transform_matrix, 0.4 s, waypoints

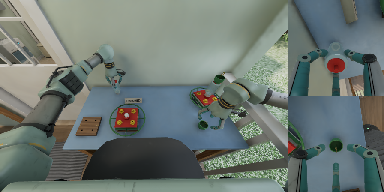R 361 -368 93, 0 0 -100, -63 78 0, 65, tips 0 -40 147, 35 20 147, -35 20 147. L 661 208 102, 0 0 -100, -98 -19 0, 50, tips 0 33 146, 29 -16 146, -28 -17 146. Base. Camera 105 -2 599, 66 -1 -75, -1 -100 0
right matrix: -0.780 -0.625 -0.001 0.361 -0.625 0.780 0.003 -0.368 -0.001 0.003 -1.000 0.093; gripper: 0.065; thumb: 0.000 -0.040 0.147; index: 0.035 0.020 0.147; middle: -0.035 0.020 0.147
left matrix: 0.188 -0.982 -0.002 0.661 -0.982 -0.188 0.003 0.208 -0.004 0.001 -1.000 0.102; gripper: 0.050; thumb: 0.000 0.033 0.146; index: 0.029 -0.016 0.146; middle: -0.028 -0.017 0.146
base: 0.000 0.000 0.000

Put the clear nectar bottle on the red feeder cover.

right thumb: 0.000 -0.041 0.147; middle: -0.035 0.021 0.147
left matrix: 0.214 -0.977 -0.004 0.645 -0.977 -0.214 0.004 0.201 -0.005 0.003 -1.000 0.130; gripper: 0.035; thumb: 0.000 0.021 0.143; index: 0.013 -0.008 0.140; middle: -0.013 -0.008 0.141
